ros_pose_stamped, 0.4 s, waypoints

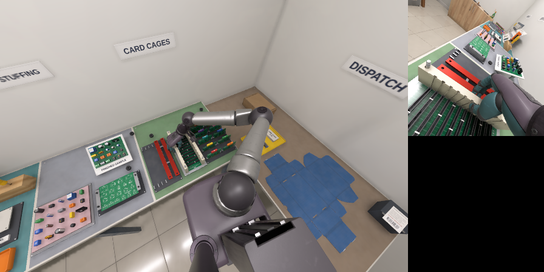R 440 154 70, -1 1 -100, -16 99 1, 14, tips 14 31 124, 23 60 126, 6 60 125, -10 43 56, -22 42 51. Base. Camera 9 129 822, 52 -19 -84, -34 -94 0
pose: {position: {x: 0.4397, y: 0.1537, z: 0.0695}, orientation: {x: 0.078, y: -0.997, z: -0.006, w: 0.004}}
gripper: {position: 0.0136}
thumb: {thumb_x: 0.0142, thumb_y: 0.0314, thumb_z: 0.1241}
index: {index_x: 0.0230, index_y: 0.0599, index_z: 0.1257}
middle: {middle_x: 0.0059, middle_y: 0.0600, middle_z: 0.1254}
ring: {ring_x: -0.0104, ring_y: 0.0432, ring_z: 0.0560}
little: {little_x: -0.0221, little_y: 0.0419, little_z: 0.0508}
base: {forward: 0.0000, left: 0.0000, turn_left: 0.000}

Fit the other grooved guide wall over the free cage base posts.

pose: {position: {x: 0.4398, y: 0.1535, z: 0.0687}, orientation: {x: 0.079, y: -0.997, z: -0.006, w: 0.004}}
gripper: {position: 0.0272}
thumb: {thumb_x: 0.0143, thumb_y: 0.0229, thumb_z: 0.1242}
index: {index_x: 0.0226, index_y: 0.0689, index_z: 0.1259}
middle: {middle_x: 0.0059, middle_y: 0.0689, middle_z: 0.1256}
ring: {ring_x: -0.0105, ring_y: 0.0423, ring_z: 0.0574}
little: {little_x: -0.0214, little_y: 0.0410, little_z: 0.0528}
